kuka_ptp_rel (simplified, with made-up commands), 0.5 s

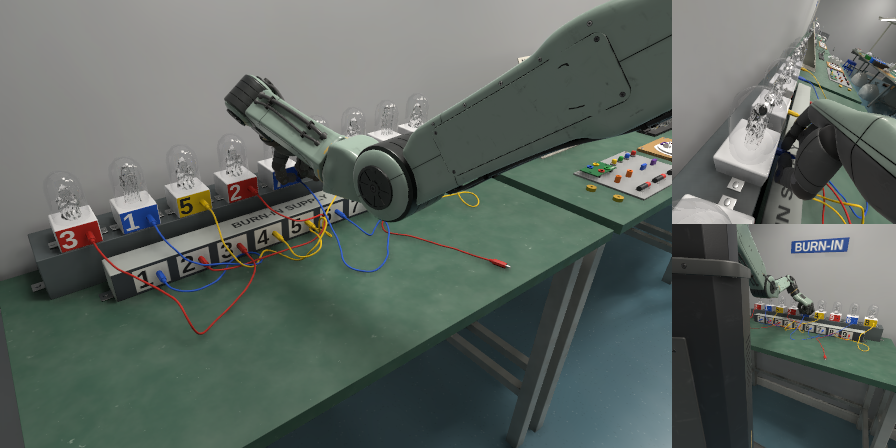R joints 24 43 57 -40 -93 102, 666 -414 103, 22 -17 -96, -59 -81 0, 0, tips 20 42 128, 24 68 132, 8 54 75, -13 52 67. Torso joints 645. Base. Camera 218 427 554, 33 -79 -51, -92 -39 0

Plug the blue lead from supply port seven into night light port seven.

PTP_REL {A1 0.00, A2 -0.10, A3 0.26, A4 0.00, A5 -0.10, A6 -0.08}
GRIP(15.8)
SET_thumb({thumb_x 1.2, thumb_y -10.0, thumb_z 0.5})
SET_index({index_x -0.9, index_y 13.6, index_z -1.5})
SET_middle({middle_x 0.0, middle_y -0.7, middle_z 7.5})
SET_ring({ring_x 0.5, ring_y -1.8, ring_z 6.6})
